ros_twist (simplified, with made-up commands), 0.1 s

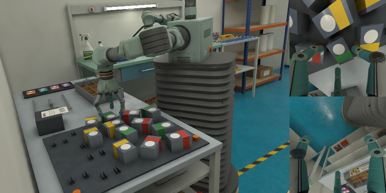R 384 -203 199, 0 0 -100, 10 100 0, 142, tips 0 -82 147, 71 41 147, -71 41 147. L 227 515 76, 0 0 -100, 46 89 0, 82, tips 0 49 147, 42 -24 147, -42 -24 147. Base. Camera -382 1279 478, 46 -82 -34, -88 -47 -8

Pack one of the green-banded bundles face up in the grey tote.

right_twist: {linear: {x: 0.000, y: 0.000, z: 0.000}, angular: {x: 0.00, y: 0.00, z: 0.00}}
right_gripper: {position: 0.142}
right_thumb: {thumb_x: 0.000, thumb_y: 0.000, thumb_z: 0.000}
right_index: {index_x: 0.000, index_y: 0.000, index_z: 0.000}
right_middle: {middle_x: 0.000, middle_y: 0.000, middle_z: 0.000}
left_twist: {linear: {x: 0.000, y: 0.001, z: -0.055}, angular: {x: 0.00, y: 0.00, z: 0.00}}
left_gripper: {position: 0.082}
left_thumb: {thumb_x: 0.000, thumb_y: 0.000, thumb_z: 0.000}
left_index: {index_x: 0.000, index_y: 0.000, index_z: 0.000}
left_middle: {middle_x: 0.000, middle_y: 0.000, middle_z: 0.000}
cmd_vel: {linear: {x: 0.000, y: 0.000}, angular: {z: 0.00}}
